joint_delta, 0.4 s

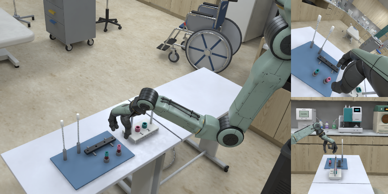R joints -36 5 106 -22 -82 35, 529 256 885, -1 0 -100, 100 -3 -1, 56, tips 20 18 149, 30 91 150, 8 94 150, -13 48 80. Torso joints 711. Camera -179 942 1742, 54 -63 -56, -71 -69 9

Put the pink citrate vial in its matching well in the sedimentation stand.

R504483426489587537482t500509500i500492500m500489500r500500501
